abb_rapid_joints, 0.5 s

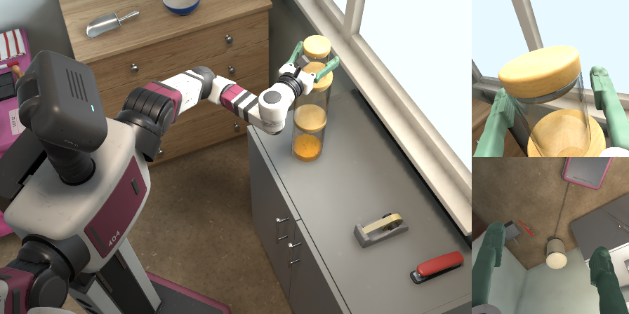R joints 16 138 112 -39 88 -161, 271 -287 547, 0 0 -100, 0 100 0, 100. L joints -10 58 115 -32 -97 -93, 326 612 426, 20 98 -2, 98 -20 0, 90. Torso joints 888. Camera 572 -332 1356, -27 50 -82, 91 40 -6
T_ROB_R: MoveAbsJ [16.0,138.4,112.4,-39.2,88.0,-160.8], vmax, fine, tool0;
T_ROB_R: g_MoveTo 100.0;
T_ROB_L: MoveAbsJ [-10.2,58.3,115.3,-32.0,-96.6,-93.5], vmax, fine, tool0;
T_ROB_L: g_MoveTo 89.6;
Set_torso [887.8];

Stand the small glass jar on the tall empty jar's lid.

T_ROB_R: MoveAbsJ [16.0,138.3,112.3,-39.3,88.1,-160.7], vmax, fine, tool0;
T_ROB_L: MoveAbsJ [-9.3,55.9,117.6,-34.3,-98.3,-96.5], vmax, fine, tool0;
T_ROB_L: g_MoveTo 99.9;
